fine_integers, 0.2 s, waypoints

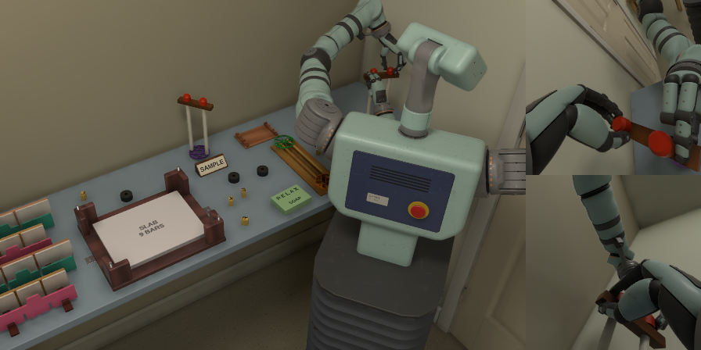R 563 212 198, 82 57 0, 0 0 100, 2, tips 13 29 104, 13 48 106, 6 38 52. L 600 151 222, 0 0 -100, 9 100 0, 19, tips 12 -24 104, 20 -57 105, 5 -55 105. Base. Camera -1104 -78 1221, 70 28 -66, 37 -93 0
56266,21157,19776,8617,16432,16405,152,1300,2889,10409,1326,4797,10599,566,3806,5236,60037,15051,22200,-1413,-31358,-53,1942,1238,-2390,10434,2011,-5656,10539,545,-5528,10474,0,0,0

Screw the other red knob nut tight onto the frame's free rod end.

56225,21287,19708,8633,16456,16384,0,1794,5813,8904,2136,1416,8506,565,3806,5224,59951,15220,22241,4997,-30978,-30,2499,1240,-1985,10433,2013,-6064,10537,545,-5933,10473,2,-5,-4
